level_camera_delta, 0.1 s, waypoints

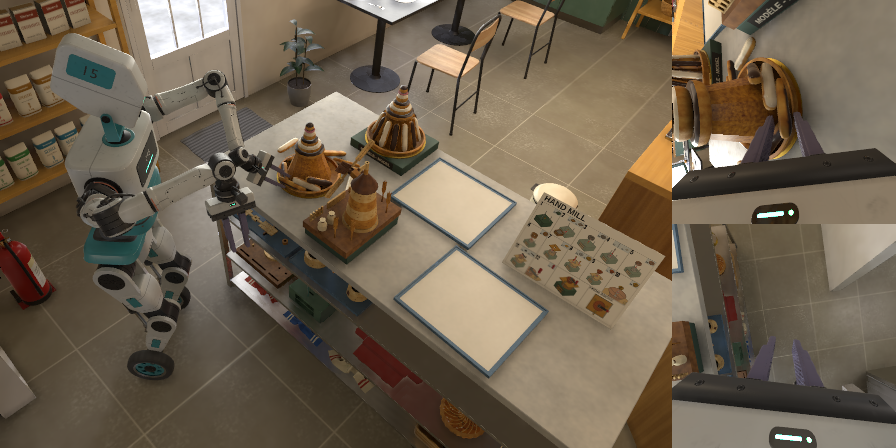R -224 1155 983, 13 97 -22, -87 0 -50, 32. L -141 1419 1560, 61 72 34, -40 64 -65, 37. Base. Camera 1469, 4 73 68, 100 -5 0

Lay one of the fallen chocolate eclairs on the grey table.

R500500500 L499501500499500499496 B500500500
